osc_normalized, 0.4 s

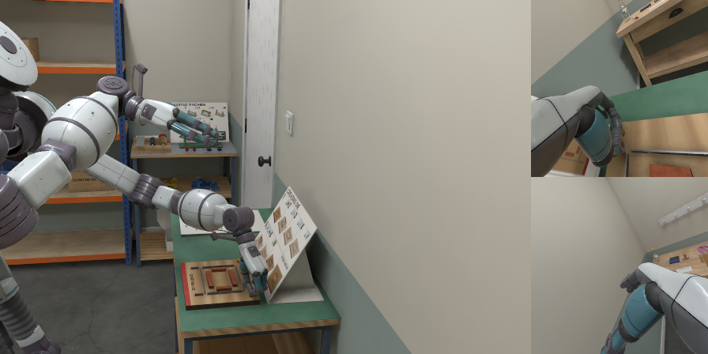R 700 -213 1434, 83 35 -43, 39 -92 2, 119, tips 21 -14 152, 30 130 154, 6 130 155. L 832 0 847, 1 0 -100, -64 77 -1, 0, tips 24 -50 132, 30 -63 133, 9 -54 84. Base. Camera 887 -1532 1729, -2 95 -30, 100 3 3

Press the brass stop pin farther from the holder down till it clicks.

[0.000, 0.000, 0.000, 0.000, 0.000, 0.000, -1.00, 0.000, 0.000, 0.000, 0.000, 0.000, 0.000, 0.000, 0.000, 0.000, -0.005, 0.003, 0.000, 0.000, 0.000, 0.000, 1.00, 0.006, -0.010, -0.007, 0.000, 0.000, 0.000, 0.000, -0.007, -0.020, 0.000, 0.000, 0.000]
